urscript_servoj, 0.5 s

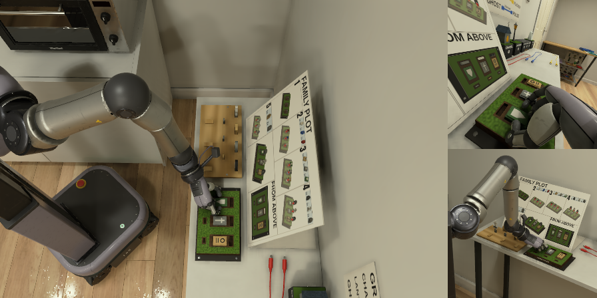R joints 134 36 -28 115 64 46 37, 306 -532 26, 38 -43 -82, -74 -67 1, 16, tips 14 19 91, 14 59 92, 6 36 58, -8 34 51. Torso joints 762. Base. Camera 65 -764 1065, 32 30 -90, 68 -74 0
servoj([2.3359, 0.6342, -0.4823, 2.0031, 1.1145, 0.8109, 0.6542])
rq_move(204)
set_thumb([0.014, 0.019, 0.091])
set_index([0.014, 0.059, 0.092])
set_middle([0.006, 0.036, 0.058])
set_ring([-0.008, 0.034, 0.051])
set_torso([0.762])
set_base([0.000, 0.000, 0.0000])

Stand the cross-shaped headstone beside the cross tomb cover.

servoj([2.3869, 0.6084, -0.5128, 2.0349, 1.1358, 0.7984, 0.6267])
rq_move(203)
set_index([0.014, 0.060, 0.093])
set_middle([0.006, 0.037, 0.062])
set_ring([-0.008, 0.034, 0.055])
set_base([0.000, 0.000, 0.0002])
